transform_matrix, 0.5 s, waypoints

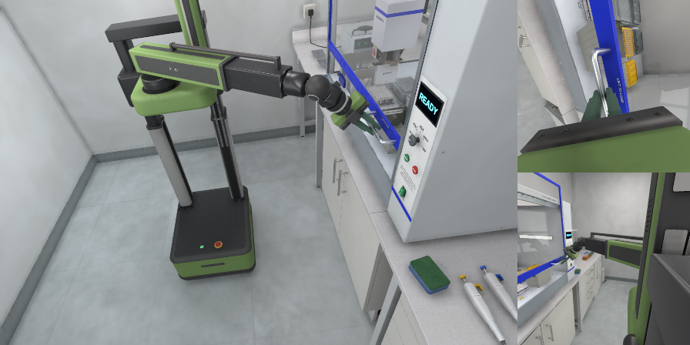R 473 754 155, 0 73 -68, 0 68 73, 14. Camera 1292 384 768, -74 -2 -67, 8 99 -12
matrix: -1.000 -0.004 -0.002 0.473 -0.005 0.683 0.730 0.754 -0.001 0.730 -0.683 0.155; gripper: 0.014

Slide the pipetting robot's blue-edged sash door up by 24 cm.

matrix: -1.000 -0.002 -0.002 0.473 -0.003 0.680 0.733 0.755 -0.001 0.733 -0.680 0.225; gripper: 0.000
